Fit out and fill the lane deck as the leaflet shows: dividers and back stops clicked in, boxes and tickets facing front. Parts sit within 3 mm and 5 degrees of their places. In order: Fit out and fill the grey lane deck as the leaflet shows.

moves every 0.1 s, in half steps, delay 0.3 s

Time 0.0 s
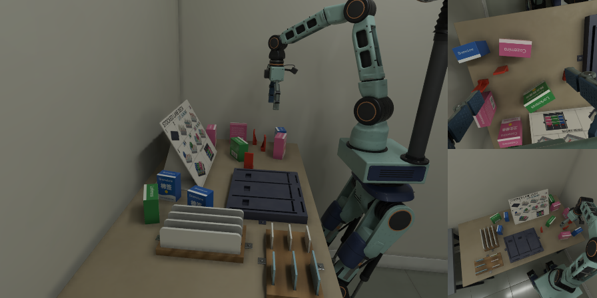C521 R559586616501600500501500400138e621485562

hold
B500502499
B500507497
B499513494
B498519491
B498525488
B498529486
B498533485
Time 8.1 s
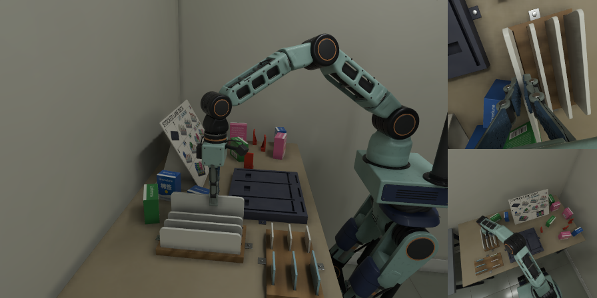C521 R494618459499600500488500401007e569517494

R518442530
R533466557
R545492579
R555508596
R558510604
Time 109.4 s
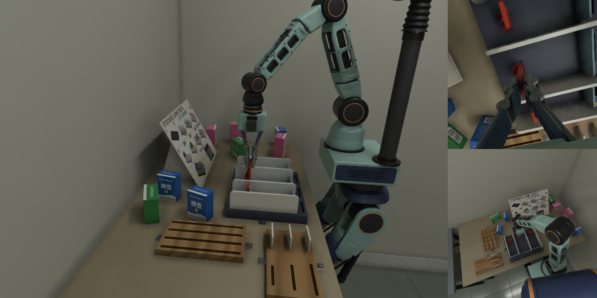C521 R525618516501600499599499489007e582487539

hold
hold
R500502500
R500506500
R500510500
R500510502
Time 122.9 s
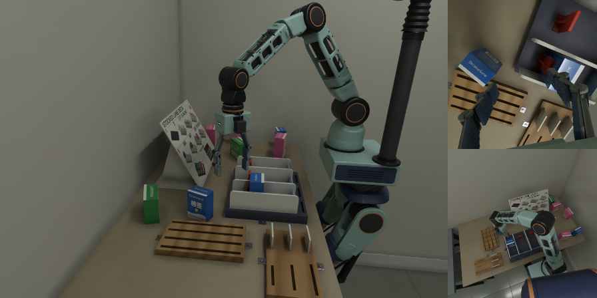C521 R503608483501600500593499537093e563498529

R440516487500574500500
R450512490500560502500
R465508492498540502500
R481504496498522502500
R492502499500510502500
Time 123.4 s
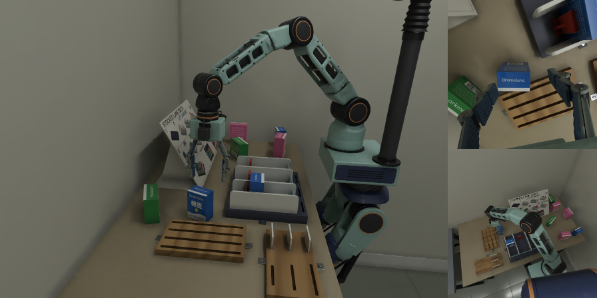C521 R485612479501600500593499464093e553509521

hold
R500500498500500500500
R500500500
hold
hold
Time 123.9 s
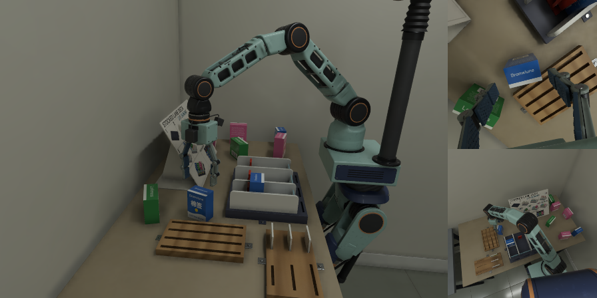C521 R482613478500600500586500450093e552510519

R502510500
R502524500
R500540500
R500548500
R500546500
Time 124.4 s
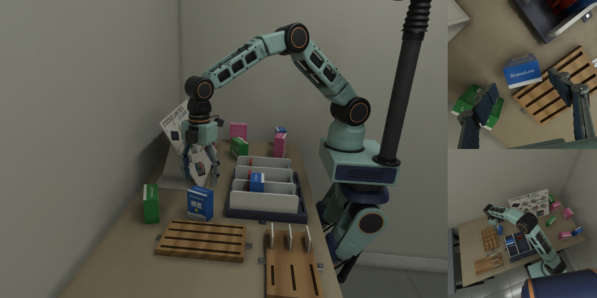C521 R482616478500600500587500450093e552511519

R500536500
R500522500
R500510500
R500502500
hold
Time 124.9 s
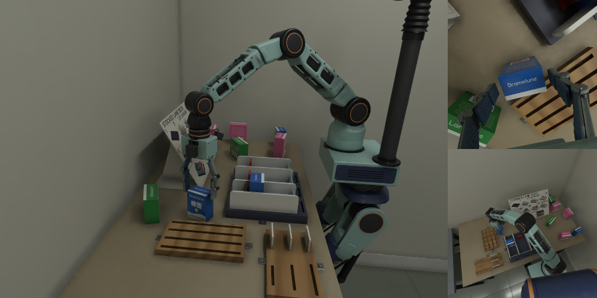C521 R482626478500600500587500450093e549515518

R500500500500500500473
hold
hold
hold
hold
hold
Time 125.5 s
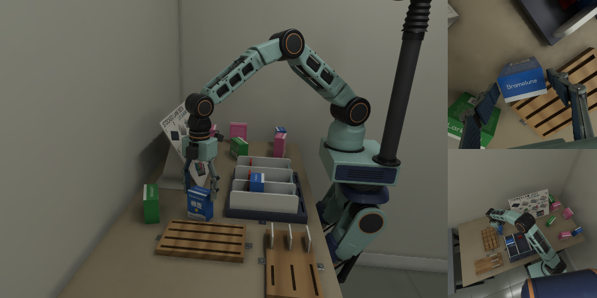C521 R482626478500600500587500450078e548515518

hold
hold
R500484500
R500462502
R508430503500492500500
R521408504500480500500
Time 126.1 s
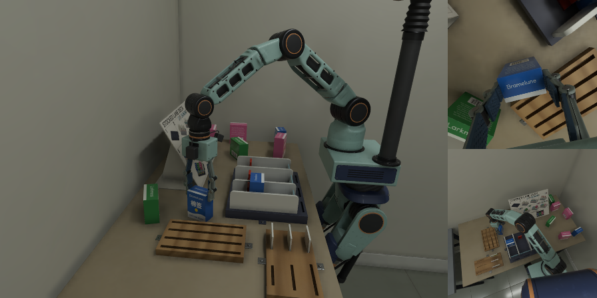C521 R482626478500600500587500450070e549514518

R541398505500462500500
R561400509500444500500
R578416511500428500500
R586432514502418500500
R590450514502414498500
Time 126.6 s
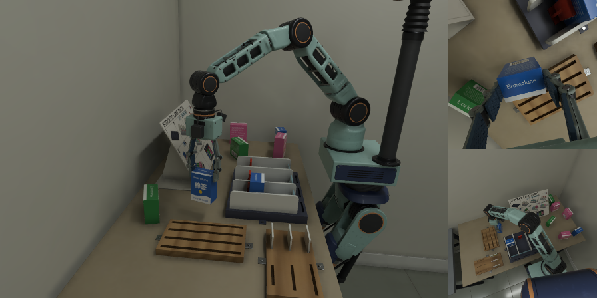C521 R488604479499600499595500469070e560501524

R592462513502414498500
R592470513502412498500
R592474513502412498500
R592482513502414498500
R592488513500414498500
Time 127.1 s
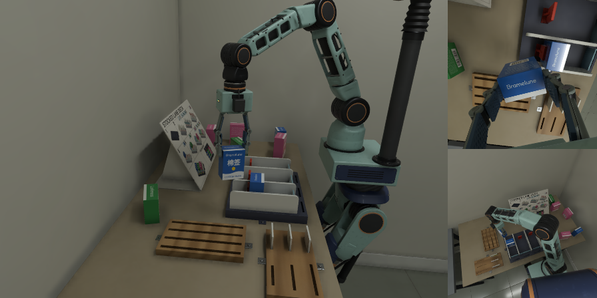C521 R512589483499600500589501545070e581488533

R588496512500418498500
R576508511502426498500
R553526508502448498500
R531536504500470498500
R512528501
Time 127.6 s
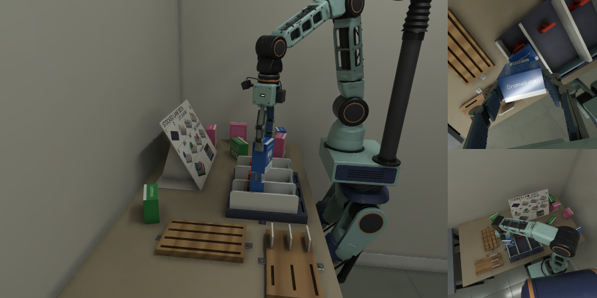C521 R536585486499600500531500595070e603481535

R504514500500496500500
hold
hold
hold
R498506502500502500500
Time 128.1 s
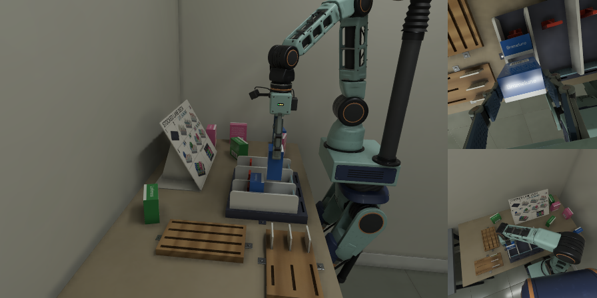C521 R542592487500600500511500599070e604481534

R500514502
R500520502
R500524500
R500532500
R500542500
R502548500
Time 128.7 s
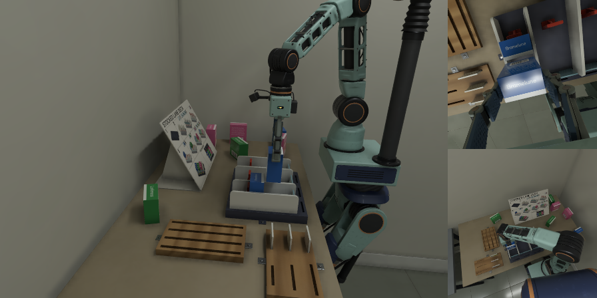C521 R542595488500600501512499599070e601482535

R500552500
R500552500
R500552500
R496546500
R494538503
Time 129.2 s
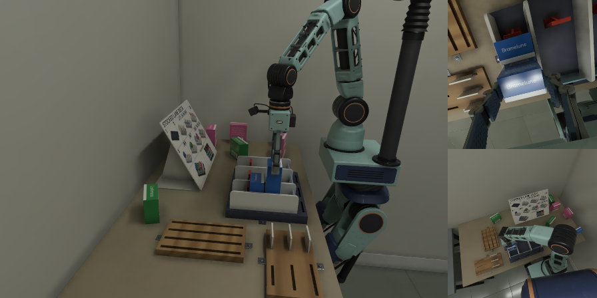C521 R542608488501600501512499599070e591484534

R496526500
R500518500
R500510500
R500506500
hold
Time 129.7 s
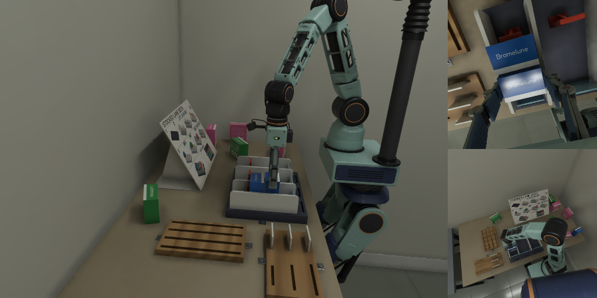C521 R541618488500600500512499599070e583487534

hold
R500500500500500500500
hold
hold
hold
R500500500500500500510
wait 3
